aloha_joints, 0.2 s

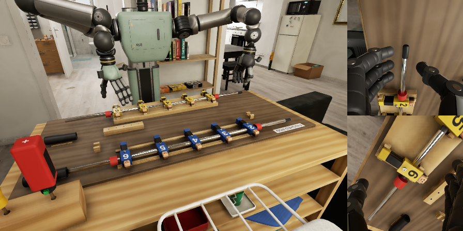R joints 123 49 -120 125 -74 14 122, 443 -240 113, 1 0 -100, 77 64 1, 122, tips 0 -69 147, 23 76 146, 0 71 148, -23 74 148. L joints 128 71 -128 106 -83 15 -59, 461 435 109, 0 -8 -100, 100 -2 0, 34, tips 0 27 145, 23 -25 146, 0 -25 147, -23 -25 146. Torso joints 672. Base. Camera 1250 -247 424, -83 29 -47, 34 94 -2
[2.239, 1.232, -2.243, 1.842, -1.443, 0.254, -1.032, 0.27, 0.000, 0.027, 0.145, 0.023, -0.025, 0.146, 0.000, -0.025, 0.147, -0.023, -0.025, 0.146, 2.142, 0.848, -2.101, 2.173, -1.286, 0.246, 2.135, 0.97, 0.000, -0.069, 0.147, 0.023, 0.076, 0.146, 0.000, 0.071, 0.148, -0.023, 0.074, 0.148, 0.672, 0.000, 0.000, 0.000]

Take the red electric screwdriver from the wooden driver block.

[2.239, 1.232, -2.243, 1.842, -1.443, 0.254, -1.032, 0.27, 0.000, 0.027, 0.145, 0.023, -0.025, 0.146, 0.000, -0.026, 0.147, -0.023, -0.026, 0.146, 2.142, 0.848, -2.101, 2.173, -1.286, 0.246, 2.135, 1.00, 0.000, -0.075, 0.145, 0.023, 0.074, 0.147, 0.000, 0.073, 0.147, -0.023, 0.075, 0.147, 0.672, 0.000, 0.000, 0.000]
